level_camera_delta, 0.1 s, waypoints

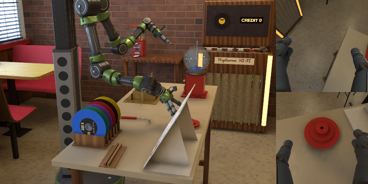R 223 623 1703, 64 67 -39, -46 -8 -88, 126, tips 0 -74 145, 12 73 147, -12 73 147. L 242 378 2674, 74 67 8, 11 0 -99, 126, tips 0 74 145, 12 -72 147, -12 -72 147. Base. Camera 690, 0 28 96, 100 2 0

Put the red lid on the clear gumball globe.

R510510490t500500500i500500500m500500500 L500501500t500500500i500500500m500500500 B500500499
